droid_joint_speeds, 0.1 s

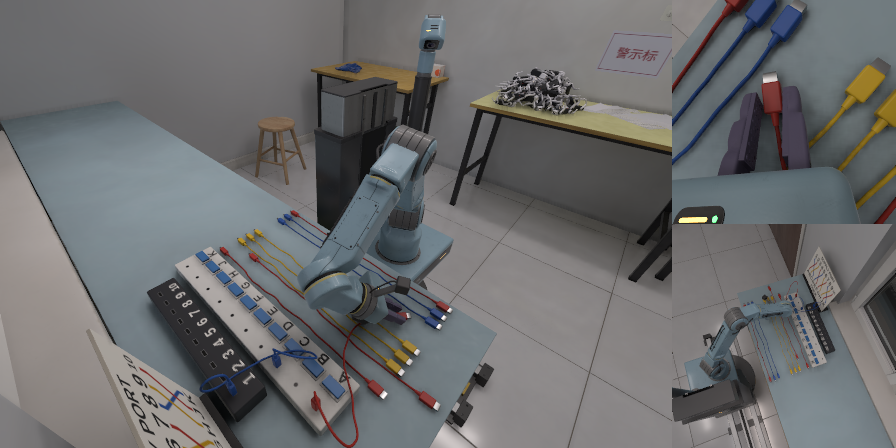R joints 62 34 -18 92 8 119 -3, 307 -405 18, 53 60 -60, 75 -66 0, 19. Torso joints 176. Base. Camera 478 -782 555, -55 58 -60, 72 70 2

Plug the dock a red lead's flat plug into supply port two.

[-0.03, 0.03, -0.01, 0.03, 0.06, -0.07, 0.01, 0.74, -0.001, 0.000, 0.000, 0.00]
